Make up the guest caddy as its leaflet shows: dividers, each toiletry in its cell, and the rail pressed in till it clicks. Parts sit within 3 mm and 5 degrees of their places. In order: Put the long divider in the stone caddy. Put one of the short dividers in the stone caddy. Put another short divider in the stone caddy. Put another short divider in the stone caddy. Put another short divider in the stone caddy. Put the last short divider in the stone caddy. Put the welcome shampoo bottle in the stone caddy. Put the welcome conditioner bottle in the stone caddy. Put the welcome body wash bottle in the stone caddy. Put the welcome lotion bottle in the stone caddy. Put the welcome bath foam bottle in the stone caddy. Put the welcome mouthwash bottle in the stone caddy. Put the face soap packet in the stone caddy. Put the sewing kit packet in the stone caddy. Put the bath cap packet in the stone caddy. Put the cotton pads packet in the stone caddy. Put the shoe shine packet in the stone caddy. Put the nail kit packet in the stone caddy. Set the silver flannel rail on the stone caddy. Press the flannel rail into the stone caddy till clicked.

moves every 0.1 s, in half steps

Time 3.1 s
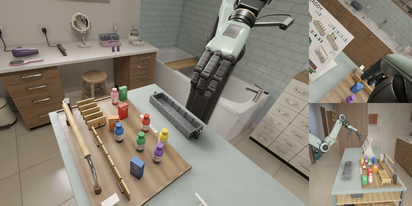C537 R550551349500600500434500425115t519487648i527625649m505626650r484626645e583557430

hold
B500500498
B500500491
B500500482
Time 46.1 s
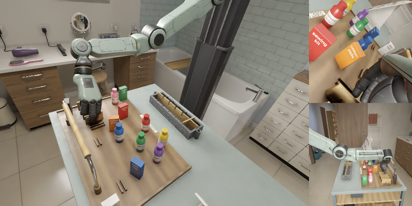C537 R443615373480597486559500419017t520538649i531574650m509574650r486549580e504549451

hold
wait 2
Rt500504500i500496500m499496500
Rt500506500i500494500m499494500
Rt499506500i500494500m500494500
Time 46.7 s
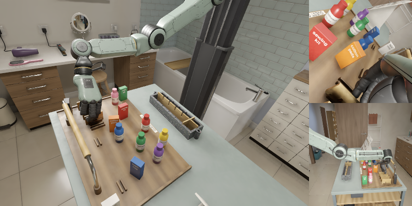C537 R443615373480597486559500419011t520541649i531571650m508571650r486549580e504549451

Rt499506500i500494500m500494500
Rt500506500i500494500m500494500
Rt500504500i500494500m500494500
Rt501506498i499498499m500498498r500500499
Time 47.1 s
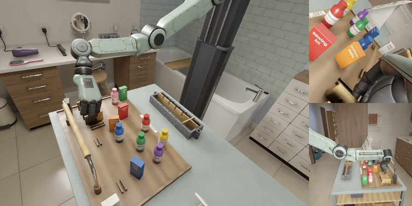C537 R443615373480597486559500419002t519545650i532565651m508565651r486549580e504549451

Rt501511496i498497498m500497497r500500497
Rt502515494i498495497m499495496r500500496
hold
Rt501513496i499492497m499492497r500500497
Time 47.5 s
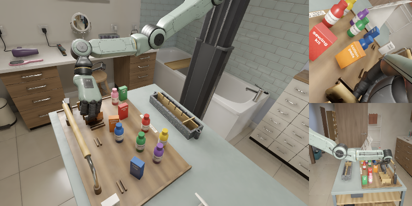C537 R443615373480597486559500419000t519547649i531566650m508566650r486549576e504549451

Rr500500497
Rr500500497
Rm500493497r500501497
hold
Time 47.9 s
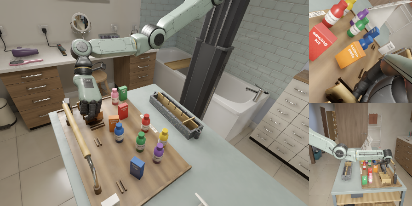C537 R443615373480597486559500419000t519546649i531565650m508565650r486549572e504549451

R500492500r500501497
R500476500
R502460501r500501497
R506444501
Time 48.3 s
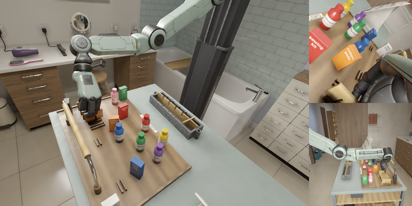C537 R443610373480597486559500419000t519546649i531565650m509566650r486550569e504550451

R515436500
R531440505
R543446507
R557456506
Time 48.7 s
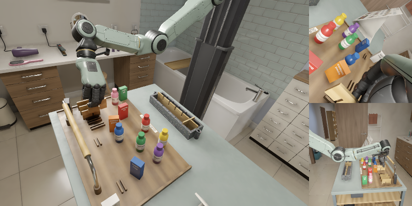C537 R448598374479597485559500419000t519546649i531565650m509566650r486551568e509557452

R568470509
R581480511499500497500
R592488511
R600498513
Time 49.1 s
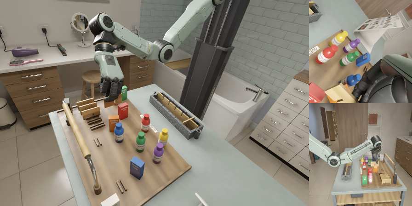C537 R464591376479597484558499419000t519546649i531565650m509566650r486551568e519569455

R602506514
R602510512t502514495r500501499
R601512511500498496500
R601512511500500496500
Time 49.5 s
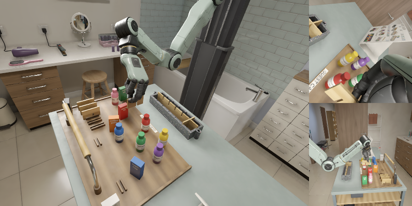C537 R487592379480597484559499419000t519546649i531565650m509566650r486551567e533580460

R601512511
R601514511499500497500
R601514511
R601512511499500497500
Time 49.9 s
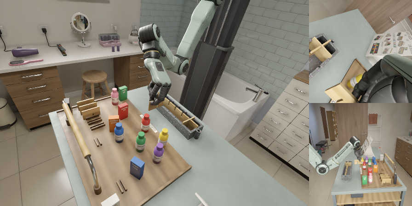C537 R509594382481597484558498419000t520546649i531565650m509566650r486552567e547589466

R600512513499502497500
R595512513
R589510512
R576510511
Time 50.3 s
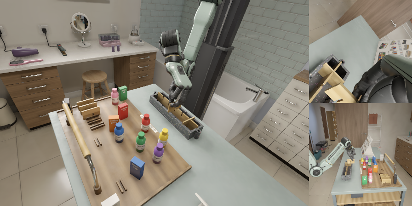C537 R531597385481597483557497418000t520546649i531565650m509566650r486552567e560594474

R556510508
R533508504499500497500
R512504503
hold
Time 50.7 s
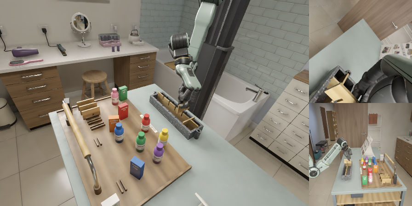C537 R542599386482597483557496418000t520546649i531565650m509566650r486552567e564596478

hold
hold
R502510501497498503500
R504518502494498508500
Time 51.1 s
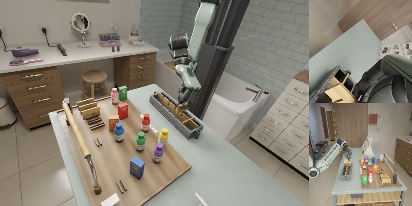C537 R542600386482597482558496418000t520546649i531565650m509566650r486552567e565596479

R503520503493498510500
R503518503493500510500
R502516501
R502512501
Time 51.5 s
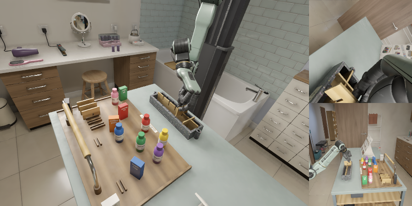C537 R542603387476594478558496419000t520546649i531565650m509566650r486552567e568597484

R504508502
hold
R498504499503498493500
R493508497508498486500
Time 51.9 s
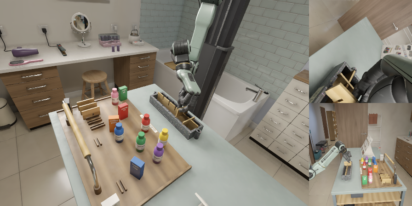C537 R543605387478595479558496419000t519546649i531565650m509565650r486552567e568597484

R493508497507500490500
R497504497
hold
hold
